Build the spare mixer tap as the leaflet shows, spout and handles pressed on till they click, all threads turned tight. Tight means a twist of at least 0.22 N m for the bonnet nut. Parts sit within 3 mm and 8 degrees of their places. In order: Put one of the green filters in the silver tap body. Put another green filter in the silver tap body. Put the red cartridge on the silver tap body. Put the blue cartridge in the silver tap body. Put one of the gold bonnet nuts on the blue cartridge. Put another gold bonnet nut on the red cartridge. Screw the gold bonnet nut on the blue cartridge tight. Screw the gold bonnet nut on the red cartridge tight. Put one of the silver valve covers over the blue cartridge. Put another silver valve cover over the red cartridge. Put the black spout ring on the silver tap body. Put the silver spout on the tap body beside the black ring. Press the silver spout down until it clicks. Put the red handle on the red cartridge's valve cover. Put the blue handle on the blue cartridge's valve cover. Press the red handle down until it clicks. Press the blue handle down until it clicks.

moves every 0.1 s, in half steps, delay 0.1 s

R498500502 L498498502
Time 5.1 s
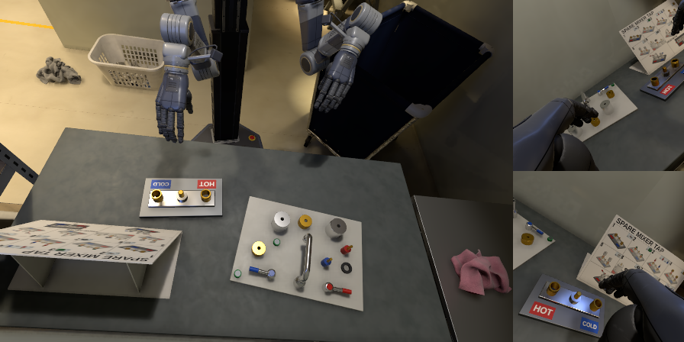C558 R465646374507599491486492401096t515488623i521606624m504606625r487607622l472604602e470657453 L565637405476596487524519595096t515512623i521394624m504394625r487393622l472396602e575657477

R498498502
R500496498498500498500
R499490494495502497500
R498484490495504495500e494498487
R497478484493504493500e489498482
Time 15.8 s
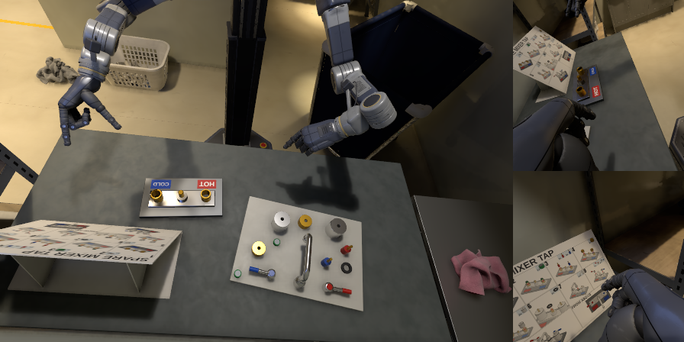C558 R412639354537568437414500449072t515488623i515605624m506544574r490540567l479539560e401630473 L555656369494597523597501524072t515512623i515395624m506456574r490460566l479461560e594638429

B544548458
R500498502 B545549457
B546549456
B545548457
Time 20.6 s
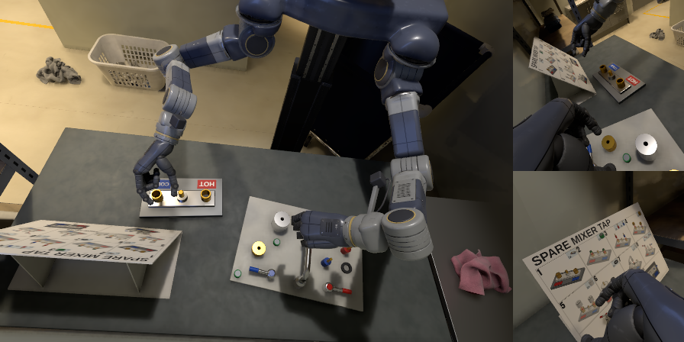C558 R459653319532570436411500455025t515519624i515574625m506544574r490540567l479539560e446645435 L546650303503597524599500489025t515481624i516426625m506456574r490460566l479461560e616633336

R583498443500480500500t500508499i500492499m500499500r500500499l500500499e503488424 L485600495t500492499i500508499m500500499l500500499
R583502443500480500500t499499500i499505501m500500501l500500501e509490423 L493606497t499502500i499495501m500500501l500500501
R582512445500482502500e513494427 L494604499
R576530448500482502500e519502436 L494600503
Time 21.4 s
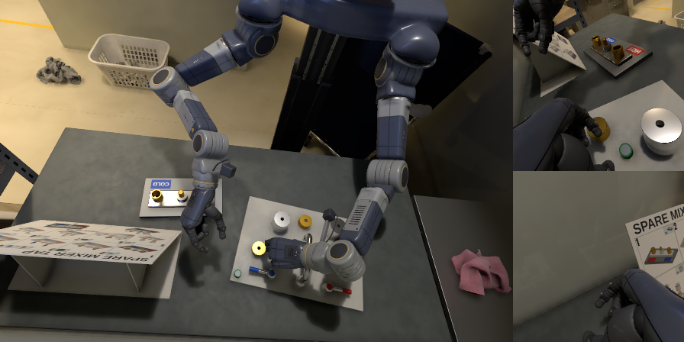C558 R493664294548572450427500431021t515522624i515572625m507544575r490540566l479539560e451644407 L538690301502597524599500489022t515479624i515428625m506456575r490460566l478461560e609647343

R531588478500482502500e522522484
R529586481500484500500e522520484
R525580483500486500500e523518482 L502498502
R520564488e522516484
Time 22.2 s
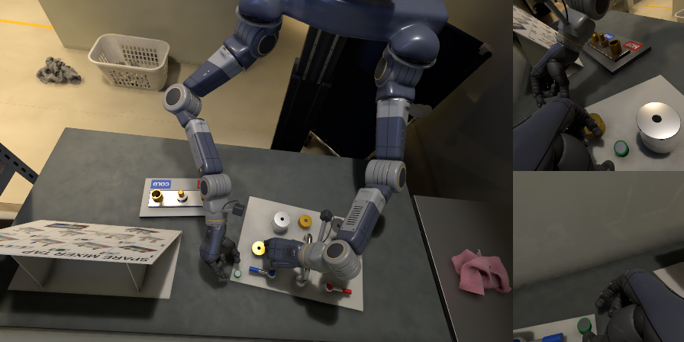C558 R504694287555573460441500419021t515522624i515572625m507544575r490540566l479539560e459652401 L538694302502597524599501489022t515479624i515428625m506456575r490460566l479461560e610649344

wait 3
R500498500
hold
R500498502
hold
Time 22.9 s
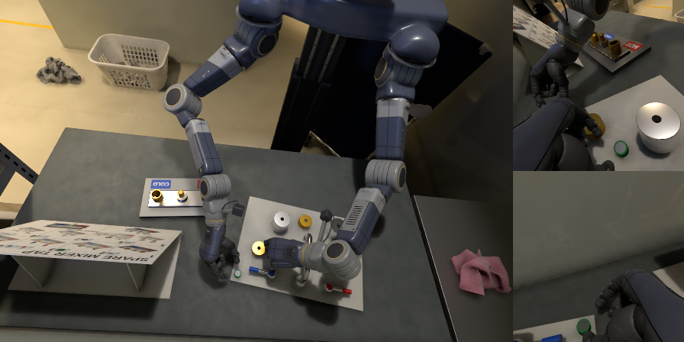C558 R503694286555573459441500420021t515522624i515572625m507544575r490540566l479539560e459652401 L538694302502597524599501489022t515479624i515428625m506456575r490460566l479461560e610649344

hold
R511510496 L502510514500500498500
R521522490500498502500 L504522524
R525528490 L504528522
R519526493 L503528518
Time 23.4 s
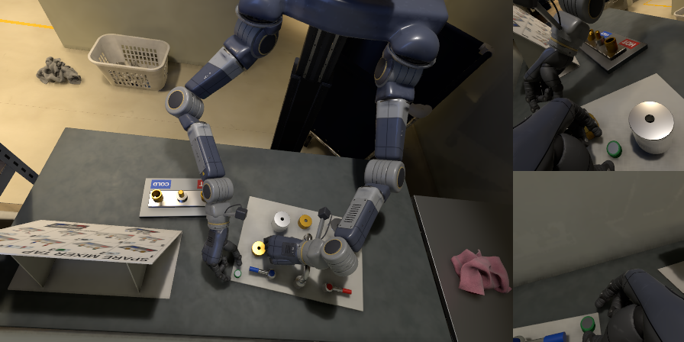C558 R506697285555573460441500419021t515522624i515572625m507544575r490540566l479539560e461653399 L538697305503597524599500489022t515479624i515428625m506456575r490460566l479461560e611651345

R513524496 L502524514
R508520499 L502520510
R504516501 L501514508
Rt498499501 L503516506i500501500
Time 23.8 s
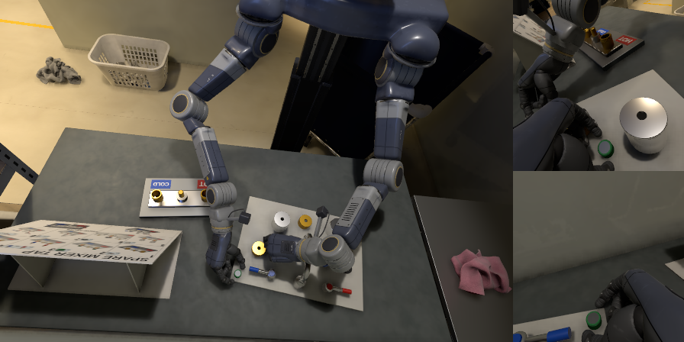C558 R508701284555573460441500419020t517523624i515572625m507544575r490540566l479539560e464655398 L538700307503597523599500489022t514480624i515428625m506456575r490460566l479461560e612654347

Rt497498501 L503516504502500500500t502492500i501508499m500500498r500499499l500500498
Rt496498501 Lt503485498i502514497m500500497r500500497l500500497
R506512499t497502501i500496500 L503514504t503482497i502517496m500500497l501500497
R504504501t497503500 L501506504m500500497r500500497l501500497
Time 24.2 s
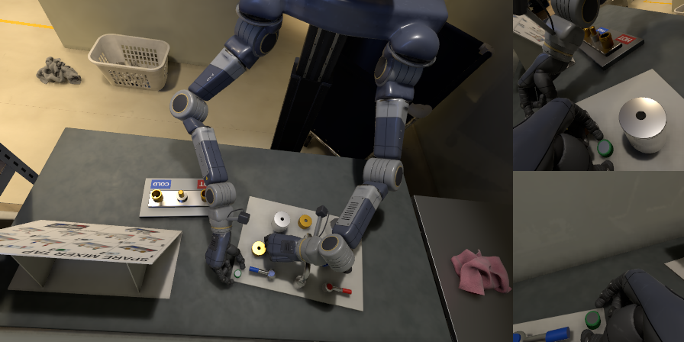C558 R508701284556573460441500419020t518522624i515572625m507544575r490540566l479539560e464655398 L539700306504597523599499489016t514478624i516438623m506456572r490460564l479461558e611654347

R503498504t498504500i500496500 L497498505i500504499m500500497r500500497
R500496502t498504500 L496496503t502491498i500501500m500500497l500500498
Ri500501500 Lt500494499i500504499m500500497r500500497l500500498
Rt499505500i500501500 Lt500498500i500502500m500500497l500499498
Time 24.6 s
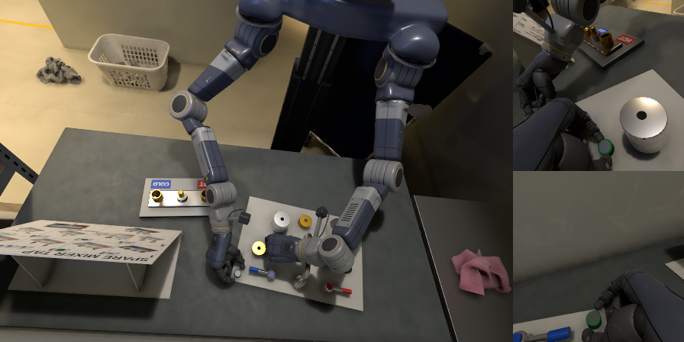C558 R508701284555573461442500419016t517525625i515568625m507544575r490540566l479539560e464655398 L538700306503597524599499489008t515471623i516439623m506456569r490460561l479461555e612654347

Rt499505500 Lt499501501i499499501m500500497r500499498l501499498
Rt499505500 Lm500499498l500499499
Rt499505500 Lt500498500i500502500r500498500
Rt499505500 Lt501495499i500502500
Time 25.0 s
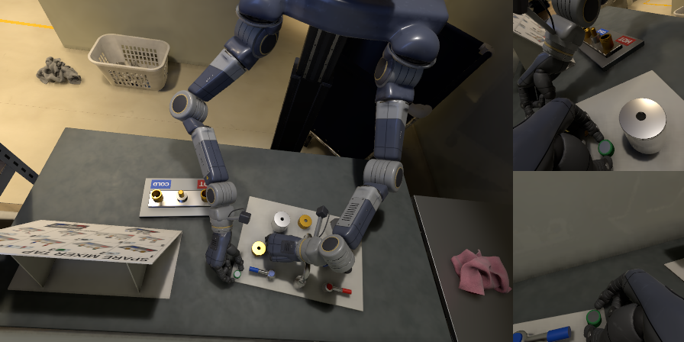C558 R508700284555573460441500419011t516530625i515570625m507544575r490540566l479539560e464656398 L538700307503597524599500489011t514473624i516438624m506456566r490460559l479460553e612654347

R500496502t499505500 L500496502m500500501l500500501
R498474502t499506500e489484494 L501476504i500502500
R495450505t500506500e481474493 L499452504500498500500i500503499
R484430515t500502499i500498500e468468506 L491434508500488500500t500497500i500504499
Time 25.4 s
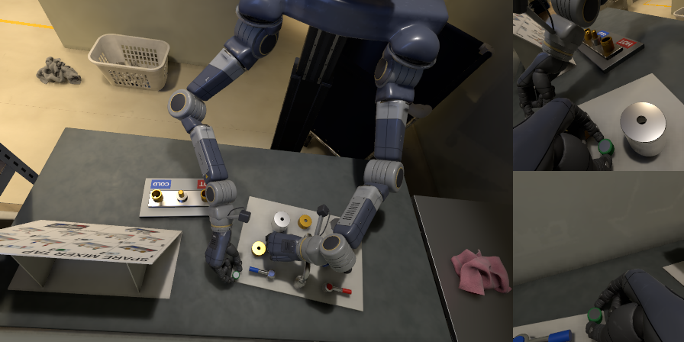C558 R507697284555573460441500419007t515535625i515570625m507544575r490540566l479539560e463654398 L538697307503597524599500489009t515471624i515437625m506456566r490458559l478460554e612654347

R470418528t501504498i501493499m500500499l500500499e460462517 L482424513500476500500i501504499
R458416538t501508496i501488497m500500497r500500497l500500497e455460530 L475422519500470500500
R449424546t501511496i501487497l501500497e452460541 L467426522500466500500t500496499i501504499
R438442554i501489497m500500497r500500497e455464555 L454440528500464500500t500495499i500505499
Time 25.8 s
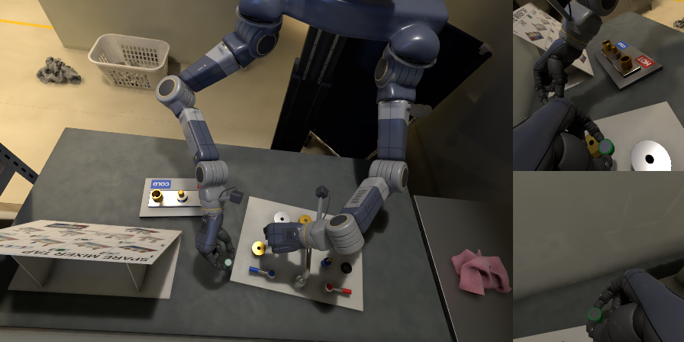C558 R500679290555573460441500419005t515536624i515568625m507544573r490540564l479539558e454647403 L533680309499597524600500508009t515471624i516438625m507456566r490458559l478460554e615653346

R428460562m500500497r500500497l501501497e459470568 L443454534500464500500t500494498i500506498m500500499r500500499l501500499e479506506
R422480565m500500497e465476577 L434474540500466500500t500495499i500505499
R420494567m500500497r500500497e472478580 L430488543500464500500t501497499i501504499
R420498567m500500497r500500497l500500498e478478581 L430496543500464500500m500500501
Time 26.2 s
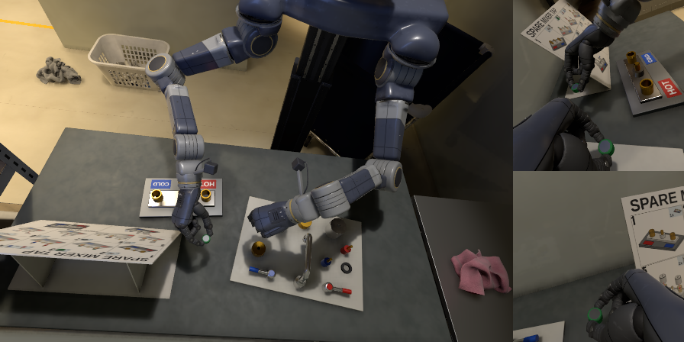C558 R483673304555573460441500419005t515536624i515568625m507544569r491540561l479540555e445641418 L520672317492597523594499534009t514470624i515438625m507456565r490458559l479460553e611654347

R420498567e484476580 L430500543500464500500r500500501l500500501
R420498567m500500497r500501498l500500498e489474577 L431500545500464500500t500496499
R422498567e497480574 L431500545500464502500
R422500567m500500497r499501498l500501498e504490568 L430504543500464502500
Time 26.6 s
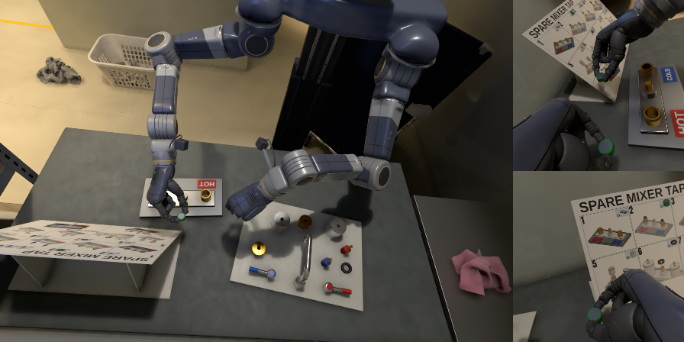C558 R465672319555573460441500419005t515536624i515568625m507544566r491540558l479540553e442636437 L504672326487597520581499558009t515471624i516438625m507456566r490458559l479460554e603655349

R422500567 L432512540500464500500
R422504567 L440526537500466500500
R422512567500500500500m500501499r500502499l500501499 L449538533500470500500
R428522562e523524537 L464542527500480500500
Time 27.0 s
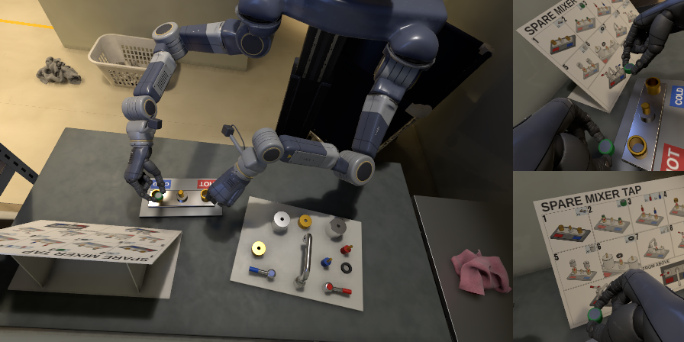C558 R447673333555573460441500419005t515536624i515568625m507544564r490541556l478541551e445636452 L489676335482597516563499577009t515471624i516438625m507456566r490458559l479460554e590654352

R438534554 L480536516
R465540533 L493520507
R494538511 L500506502498500502500
R504524501
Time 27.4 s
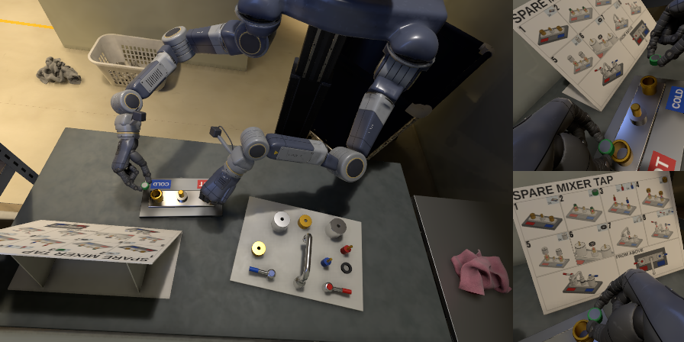C558 R436681343555573459441500419005t515536624i515568625m507545563r490543556l478542551e450643459 L484683338481597515559499581009t515471624i516438625m507456566r490458559l479460554e586656356

L504498501
hold
hold
R516502497 L497504509
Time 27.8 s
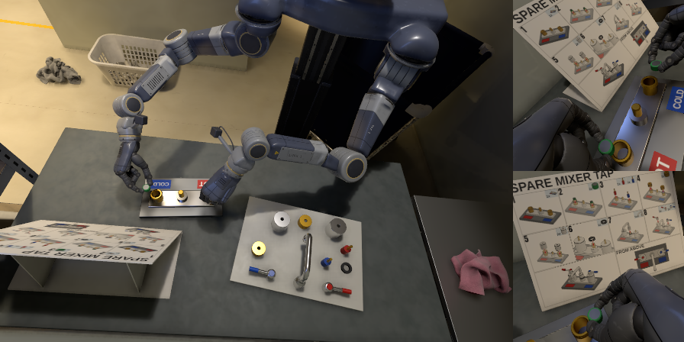C558 R436683343555573460441500419005t515536624i515568625m507545563r490543556l478542551e451645458 L484683338481597514558500581009t515471624i516438625m507456566r490458559l479460554e586656356

R529508493 L492510514500502502500
R532510494 L490514514
R528508495 L492512512
R518508497e498498498 L497508509
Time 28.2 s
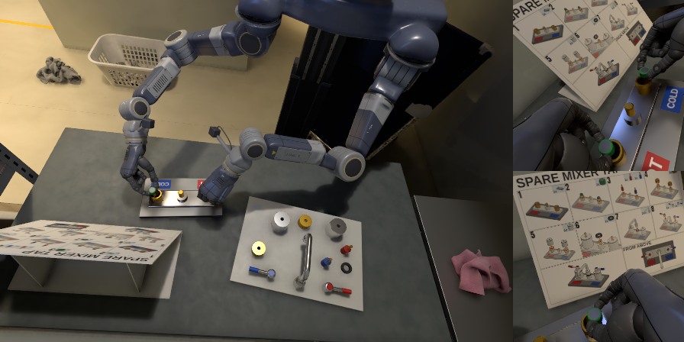C558 R441685341555573460441500419005t515536624i515568625m507545563r490543556l478542551e451645458 L482685340480597515559500581009t515471624i516438625m507456566r490458559l479460554e585657357

R508508501e498498498 L501508504
R502508502e502504498 L502508502
R502506502 L502508502
R502504502
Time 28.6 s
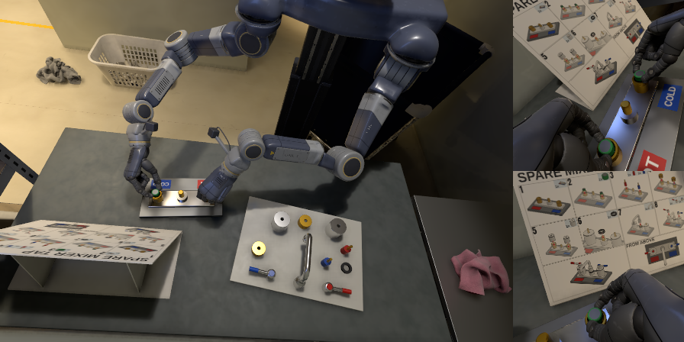C558 R442688341555573460441500419005t515536624i515568625m507545563r490543556l478542551e452646458 L482687340480597514559500581009t515471624i516438625m507456566r490458559l479460554e585657357

hold
R502498502
hold
Rt500508498i501492499 Lt500497500
R502496502t500503499i500497499 Lt500499500i500501500
R502494502t500499500i500501500 L502496502t500501500i500499500
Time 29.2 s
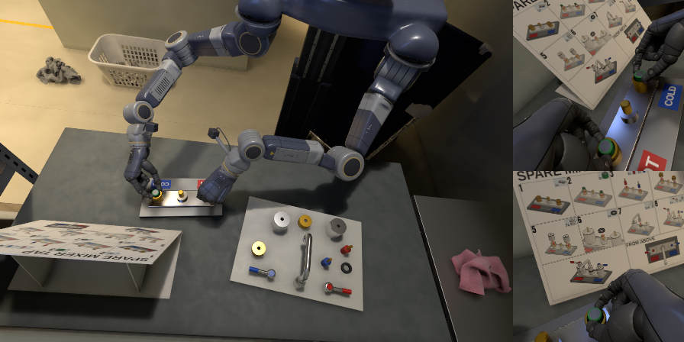C558 R442688341555573460441500419005t515536624i515568625m507545563r490543556l478542551e452646458 L482688340480597514559500581009t515471624i516438625m507456566r490458559l479460554e585657358

R502492502t500498500i500502500 Lt500502500i500498500
R502490502t500497500i500503500 L502490502t500503500i500496500
R504474501t500496500i500504500 L506472501t500505500i500495500
R508456501500502500500t500488500i500506500m500499505r500500503l500498504 L514456498500500502500t500505500i499493500m500501503r500500502l500500502
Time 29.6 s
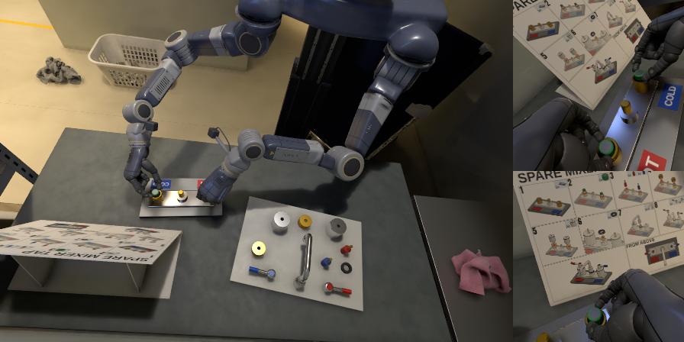C558 R442687341555573460441500419009t515534624i515571625m507545563r490543556l478542551e452646458 L482687340480597515559500581012t514473624i516436625m507456566r490458559l479460554e585657357

R520438497500504500500i500503500m500499506r500499504l500499503 L540458487501498506500t500504500i499494500m500501505l500500503
R539430491500508500500i500499500m500500506r500498507l501498506e476450504 L571468477503496508500m500500506e559520490
R564444483500510500500t500496500i500497500m499500506r500499504l500500503e475448498 L591482474506494511500m500500505r500500502e575532499
R583464477500512500500m499500505r500500504l500500503e481466485 L596490471506492511500t501501500i500499500m500500502l500500502e580540514
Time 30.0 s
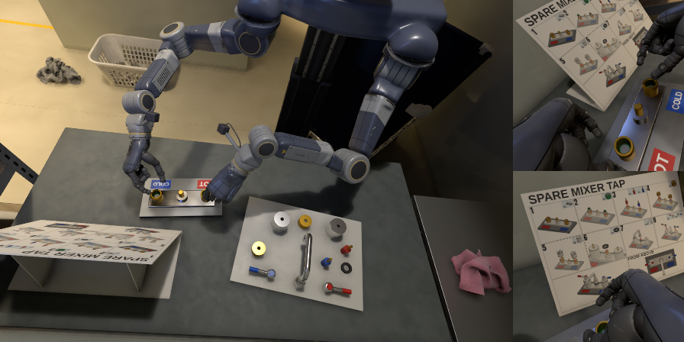C558 R446675340553573458438500421021t515523624i515575625m507544568r490541560l478540554e448638460 L490679337477596515558501582020t514478624i515429625m507457571r490458561l478460556e591659355

R591482476502512498500m500499504r500500502l500500502 L596494471506492511500m500500502r500500502e578540525
R593494475500512498500m500500502r500500502 L592494471506492511500r500500502e572536530
R593500473500514500500r500500502 L587496474506494511500l500501501e563532534
R591502474500514500500m500500501r500500502l501500501 L579496476506494509500
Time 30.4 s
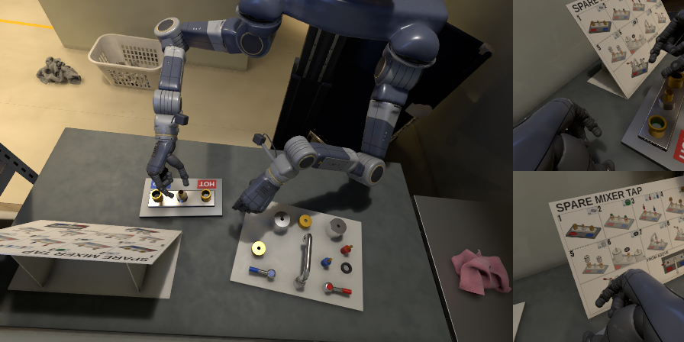C558 R465670334550573454432500427021t515522624i515573625m506543573r490541564l478540558e446637455 L510677331467593518552502585021t515478624i515428625m507457574r490458564l478460558e609668360

R585512475500514500500 L558496484503496506500r500501501
R577522478500512500500r500499501 L537498489503498504500l501501501
R558526486500510500500l500499501 L517500495
R539522491 L506498499r500501501
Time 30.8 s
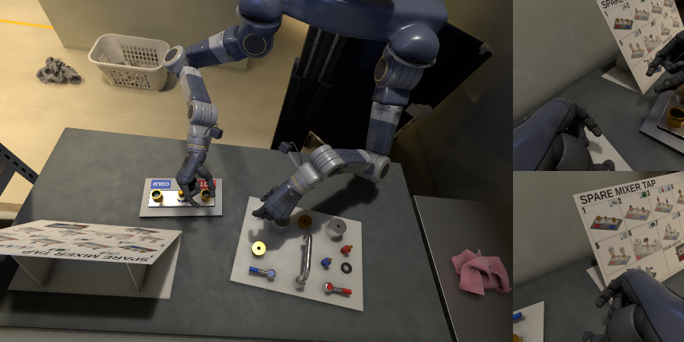C558 R484673328545573449425501434021t515521624i515573625m506543574r490541566l479540559e452653443 L523677327461590519549502587021t515478624i515428625m507457574r490459565l478461559e618672367

R520512497498502502500
hold
R500500502500500500500
hold
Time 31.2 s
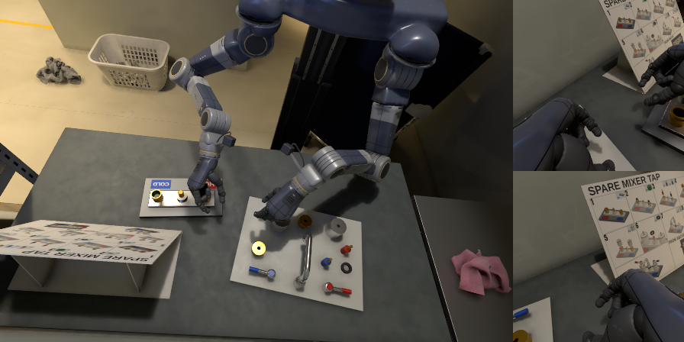C558 R489676326543573448423500436021t515521624i515573625m506543574r490540566l479539560e456659440 L523676326461590520549502587021t515478624i515428625m507457574r490460566l479461560e618673367

R504496501t500503500i500496500 L506498501t500497500i500503500
R522482496500504500500i501497500 L526488495501498504500i500502500
R541466491500508500500t501508499i501493499m500500498r500500498l500501498e505508446 L549478487503494508500t500493499i500506499m500500497r500499498l500499498
R566454484500510500500t500501500i500499500m500501500r499500500l500501500e509508415 L573476479504494509500t499500500i500500501m499500500r499500500l500499500
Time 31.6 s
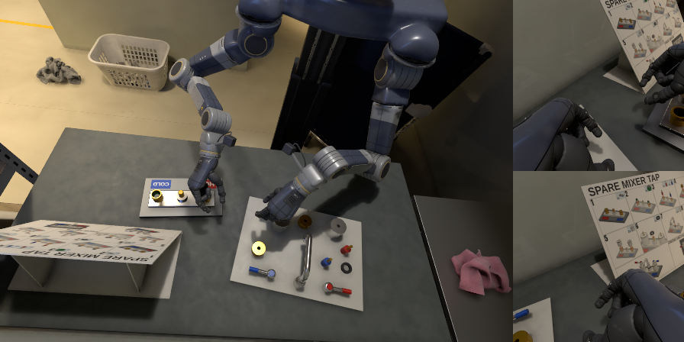C558 R490675326543573447422500437018t515523624i515570625m506543574r490540566l479539560e456660438 L525675326460590520549503587019t515476624i515429625m507457574r490460566l479461560e619673368

R586452479500512502500t500505499i500495499m500500499r500500499l500500499e519508389 L592476471504494509500t500496500i500504500m500500499r500500499l500500499
R595462475500514500500t499500500i499500500m500500501r500500501l501500501e533506374 L600484468506492511500t500502501i500500501m500500502r500500501l500500501
R599472474500514500500t500498500i500501500e544500372 L602492470506492511500t500497500i500504499m500500501
R603486474500514500500e557494376 L600496470506492511500t500502500i500499500r500500501
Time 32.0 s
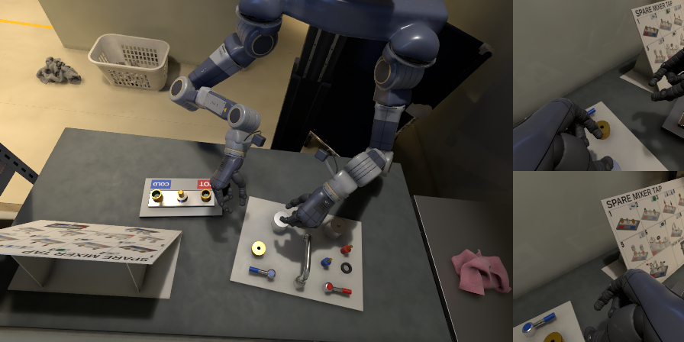C558 R507666321538574444417501444012t515528624i516567625m506543573r490540565l478539559e460661416 L544671319452586520543503590014t515473624i515432625m506457573r490460565l479461559e626676374

R605494473500514500500e569488384 L600498470506492511500
R605498473500514502500e579484395 L600502470506492511500
R605498475500514502500e587482405 L602502470506494511500
R605500475500512500500e593478417 L600500470506494511500
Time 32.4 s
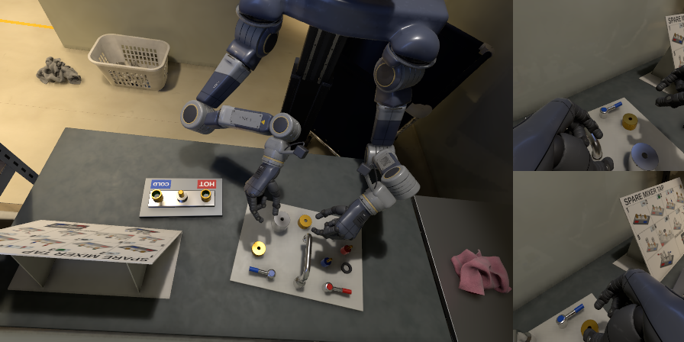C558 R529664314531574440411500454016t515525624i516569625m506543574r490540566l479539559e475659390 L565670312444580521537503593016t515475624i515432625m506457574r490460566l479461560e631678382

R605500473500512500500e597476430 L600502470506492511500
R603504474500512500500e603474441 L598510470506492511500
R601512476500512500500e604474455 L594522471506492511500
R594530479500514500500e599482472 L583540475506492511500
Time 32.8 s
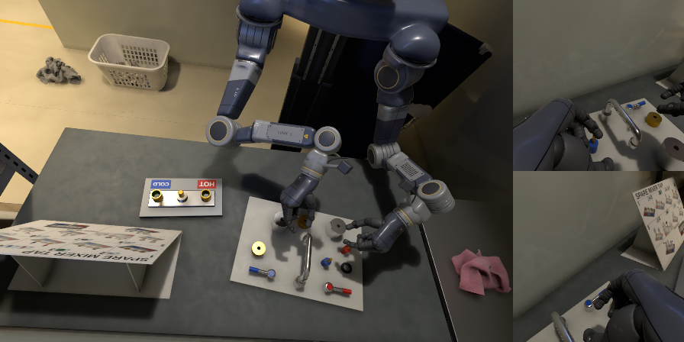C558 R551664308524574438407500464016t515525624i516569625m506543574r490540566l479539559e496654374 L588671305435573521532501595016t515475624i515431625m506457574r490460566l479461560e636677384

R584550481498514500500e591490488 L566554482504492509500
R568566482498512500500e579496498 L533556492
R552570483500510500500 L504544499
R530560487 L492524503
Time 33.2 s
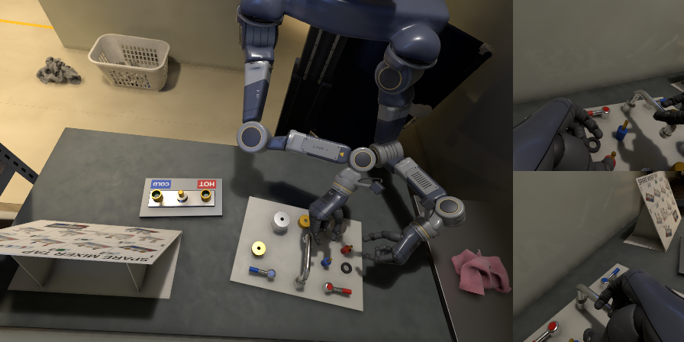C558 R570675302517574435403499474016t515525624i516569625m506543574r490540566l479539559e517651370 L602682300429568520527500596016t515475624i515431625m506457574r490460566l479461560e637678386

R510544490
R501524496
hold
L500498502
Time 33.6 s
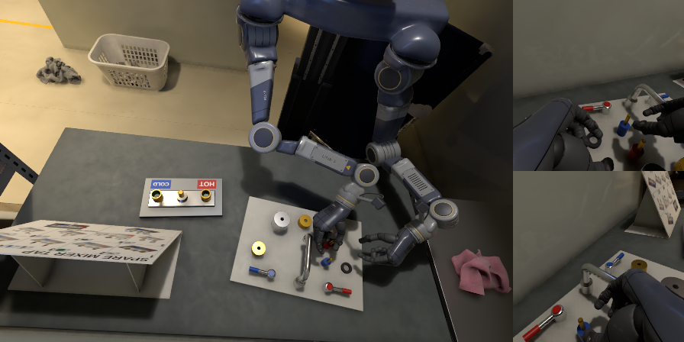C558 R574685299516574435403500476016t515525624i516569625m506543574r490540566l479539559e524652372 L601685300430568520527500596016t515475624i515431625m506457574r490460566l479461560e635678387

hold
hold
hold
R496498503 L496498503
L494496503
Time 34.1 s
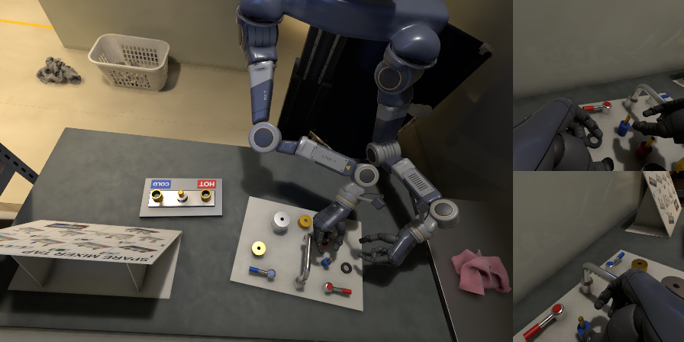C558 R574685299516575435403500476016t515525624i516569625m506543574r490540566l479539559e523652372 L601685300430568520527500596016t515475624i515431625m506457574r490460566l479461560e636678387

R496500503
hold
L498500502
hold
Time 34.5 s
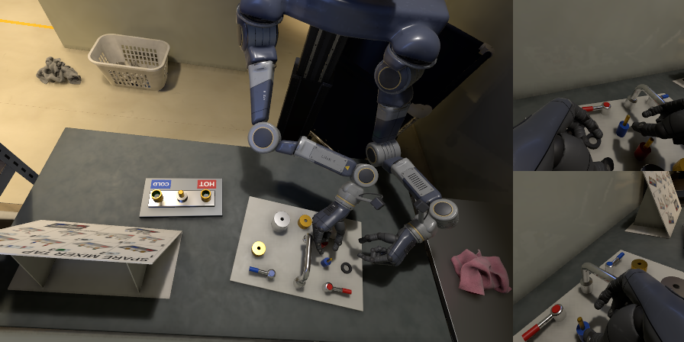C558 R574685299516575435403500476016t515525624i516569625m506543574r490540566l479539559e523652372 L601685300430568520527500596016t515475624i515431625m506457574r490460566l479461560e635678387

R498494502500498500500 L496498503
R498486502500492500500 L494496503500498498500
R496476501500482502500 L491494506499498494500
R494468499501474504500 L485492507498496490500
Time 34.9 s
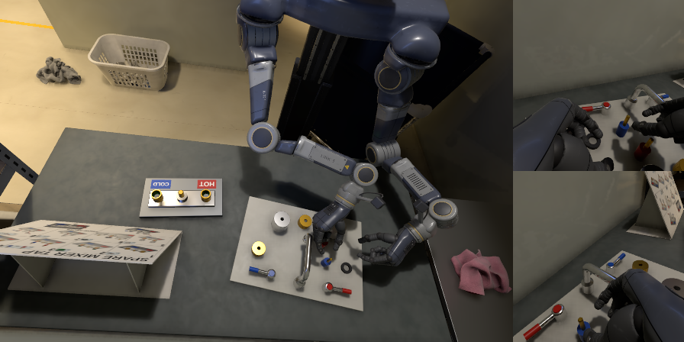C558 R574684299518575436404500473016t515525624i516569625m506543574r490540566l479539559e522652372 L600685300430569519527500596016t515475624i515431625m506457574r490460566l479461560e635679387

R494460499501470506500 L481492509498496488500
R496456499501466506500e454488490 L477490510498496486500
R496456499501464506500e452486490 L475488510497494484500
R496456499503464506500e452486492 L475488510497492484500
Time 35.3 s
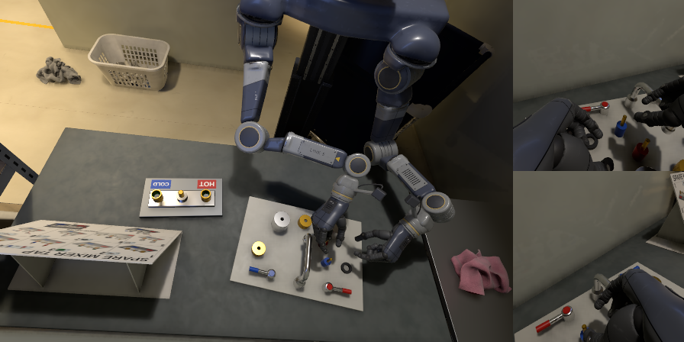C558 R574676299528576442412496452016t515525624i516569625m506543574r490540566l479539559e512651370 L597684302436575516524499597016t515475624i515431625m506457574r490460566l479461560e634679388

R495454497503464506500 L474488513497492482500
R495454497501464506500 L474488513497492482500
R496456499501466506500 L472488511497494482500
R498454498501466506500 L472488511497494482500
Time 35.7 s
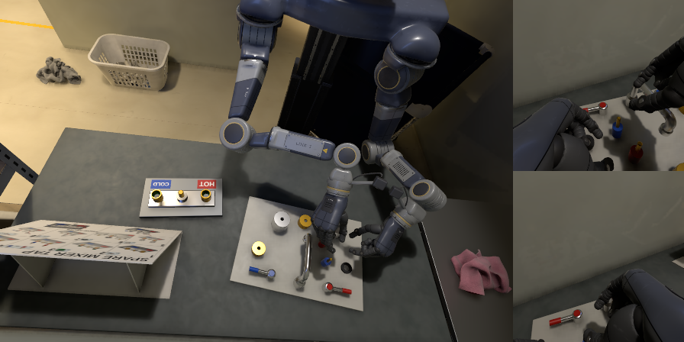C558 R574667298539579453429494430016t515525624i516569625m506543574r490540566l479539559e502648369 L592682303445583511518499598016t515475624i515431625m506457574r490460566l479461560e632680390

R497454496501464506500e460474495 L473492511497492482500
R495454497501464506500e460472495 L473498511497492482500
R495456497503464506500e467474496 L473504511498496486500
R495456493503464506500e471472495 L475512508
